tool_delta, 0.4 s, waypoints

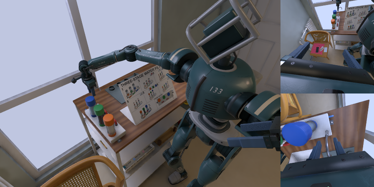R -364 716 882, 0 100 0, -65 0 76, 40. L 243 367 262, -70 60 39, 67 38 63, 110. Base. Camera 882, -3 64 77, 100 4 0

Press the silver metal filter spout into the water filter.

R477473349500500500500 L500500500 B500500500
